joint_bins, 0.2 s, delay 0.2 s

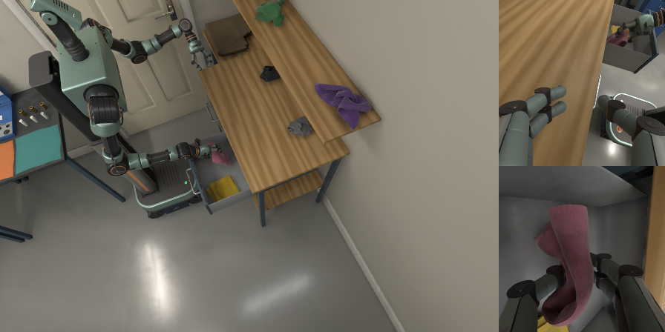R joints -24 6 102 15 -32 -7, 434 -244 726, 71 10 -70, 70 0 71, 11, tips 0 -19 146, 12 8 147, -12 8 148. L joints 19 24 84 70 -95 23, 533 225 914, 10 -72 -68, -96 -25 12, 39, tips 0 29 146, 12 -28 146, -12 -28 146. Torso joints 743. Base. Camera 406 -1082 2148, 10 43 -90, 93 -35 -6

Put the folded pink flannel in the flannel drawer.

126 129 130 127 122 130 0 128 128 128 128 128 128 128 128 128 128 128 128 128 128 128 81 128 128 128 128 128 128 128 128 128 128 128 128 128
